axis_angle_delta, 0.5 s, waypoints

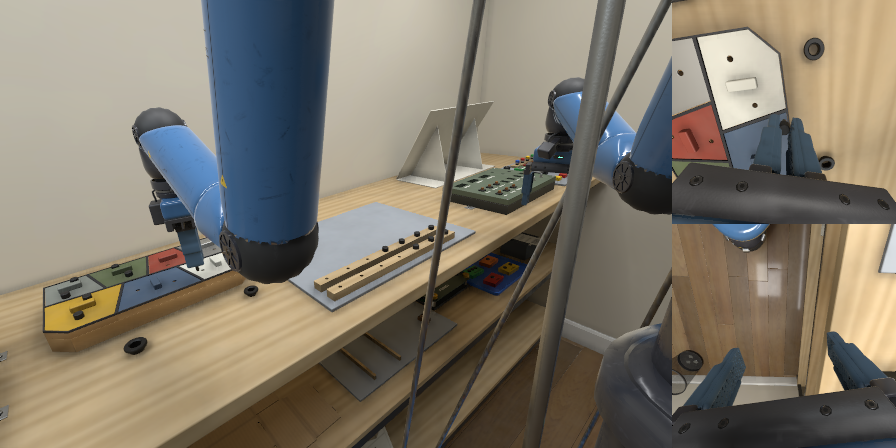R 456 -353 88, 0 0 -100, 74 67 0, 94. L 400 414 90, 0 -1 -100, -98 -20 0, 12. Base. Camera -189 230 364, 92 -13 -38, -16 -98 -6

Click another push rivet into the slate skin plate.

right position: 0.0 0.0 0.0
left position: -0.5 10.5 -0.6; rotation: 0.07 -0.02 1.00 8.1; gripper: 0.0
base: 0.0 0.0 0.0
